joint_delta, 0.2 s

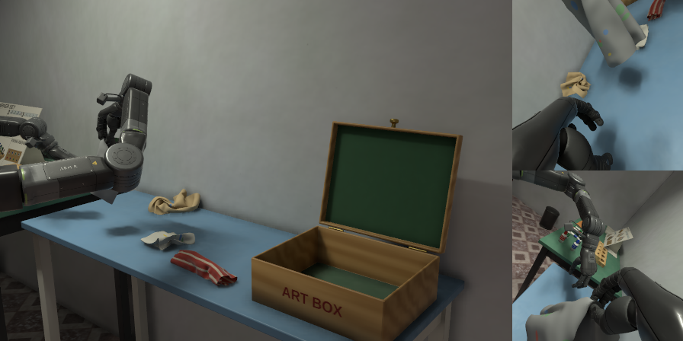R joints 100 24 -53 74 108 -86 -33, 546 -31 298, 1 21 -98, 3 98 21, 0, tips 18 47 121, 23 59 125, 6 57 124, -10 43 56, -22 42 51. L joints 121 54 -110 109 94 -47 9, 522 171 123, 0 0 -100, -70 71 0, 43, tips 15 -18 124, 24 -76 125, 6 -76 126, -10 -40 66, -21 -39 59. Torso joints 174. Base. Camera -423 -1432 615, 75 62 -25, 64 -77 -1

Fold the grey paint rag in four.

Rt500510496i499491497m500493497r500500500l501499500 L500500500500500500500501t500500500i500500500m500501500r500500500l500500500 B500500500
